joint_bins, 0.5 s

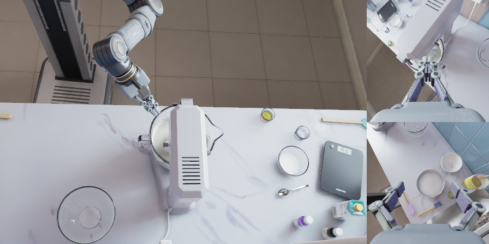R joints 41 22 73 56 -100 125, 634 -238 1143, 24 58 -78, 87 -48 -9, 106. L joints 15 43 114 11 -109 -138, 499 473 1168, 28 54 -80, 69 -69 -22, 0. Torso joints 881. Camera 910 464 2082, -38 10 -92, -4 99 12

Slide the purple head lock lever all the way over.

128 128 129 128 128 128 255 129 88 90 74 151 152 0 128
